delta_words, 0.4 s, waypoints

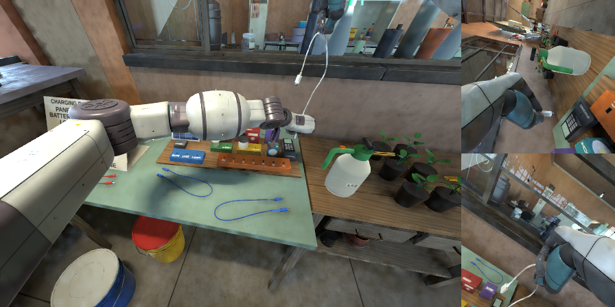R 271 55 612, 4 95 29, 13 -30 95, 0, tips 24 48 134, 28 64 136, 9 56 80. L 285 404 607, 21 69 69, -98 17 13, 0, tips 21 -46 153, 25 -67 156, 9 -54 85. Base. Camera 574, 0 66 75, 100 0 0

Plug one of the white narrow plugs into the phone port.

R left 3 down 65 near 1 tipaway 0 open 1t501505498i501495497m500499501 L left 3 down 56 tipaway 1 cw 5 tipright 1 open 1t501489497i502510496m500500495 B500500500
